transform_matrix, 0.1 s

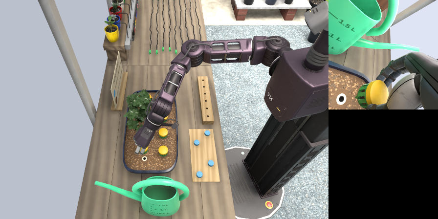R 632 -33 171, 18 -18 -97, 70 72 0, 35, tips 13 14 104, 20 61 105, 5 62 105, -9 36 47, -18 35 43. Base. Camera 670 446 1060, -15 -58 -80, -97 26 -1
matrix: -0.692 0.699 0.183 0.632 0.676 0.715 -0.177 -0.033 -0.254 0.001 -0.967 0.171; gripper: 0.035; thumb: 0.013 0.014 0.104; index: 0.020 0.061 0.105; middle: 0.005 0.062 0.105; ring: -0.009 0.036 0.047; little: -0.018 0.035 0.043
base: 0.000 0.000 0.000

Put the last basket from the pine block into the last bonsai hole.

matrix: -0.686 0.703 0.188 0.634 0.680 0.711 -0.176 -0.034 -0.257 0.007 -0.966 0.163; gripper: 0.020; thumb: 0.014 0.032 0.101; index: 0.019 0.052 0.103; middle: 0.005 0.054 0.103; ring: -0.009 0.036 0.046
